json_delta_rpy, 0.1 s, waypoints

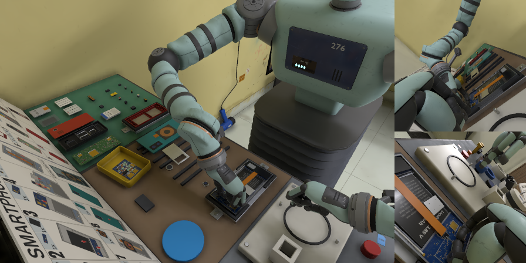R 489 7 16, 2 -2 -100, 1 100 -2, 0, tips 15 31 90, 15 47 91, 6 38 53. L 437 135 80, 2 -44 -90, -16 88 -44, 0, tips 18 -37 67, 15 -40 105, 5 -37 62. Base. Camera 804 197 537, -56 -52 -64, -69 73 1

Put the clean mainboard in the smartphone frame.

{"right": {"position": {"x": 0.0, "y": 0.0, "z": -2.0}, "rotation": {"roll": 0.2, "pitch": 0.1, "yaw": 0.0}, "thumb": {"thumb_x": 1.0, "thumb_y": 7.9, "thumb_z": -4.1}, "index": {"index_x": 1.0, "index_y": -7.0, "index_z": -4.0}, "middle": {"middle_x": 0.0, "middle_y": 0.0, "middle_z": -0.1}}, "left": {"position": {"x": -0.3, "y": -0.9, "z": 0.8}, "rotation": {"roll": 0.0, "pitch": 0.2, "yaw": 0.2}, "thumb": {"thumb_x": 0.0, "thumb_y": -0.1, "thumb_z": -0.1}, "index": {"index_x": -0.5, "index_y": 0.3, "index_z": -0.2}, "middle": {"middle_x": 0.0, "middle_y": 0.1, "middle_z": 0.2}}, "base": {"forward": -0.1, "left": 0.2, "turn_left": 0.0}}
